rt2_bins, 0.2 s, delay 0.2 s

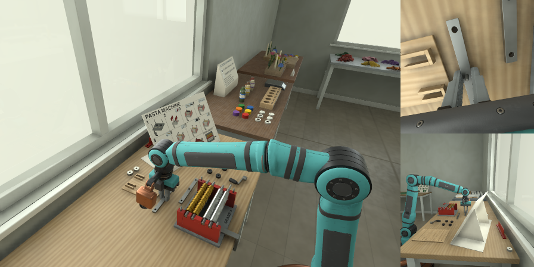R 737 17 14, 0 0 -100, -100 -1 0, 15. Base. Camera 358 576 740, 34 -78 -53, -90 -43 6

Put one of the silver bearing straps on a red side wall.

0 125 118 143 128 128 117 255 128 128 128
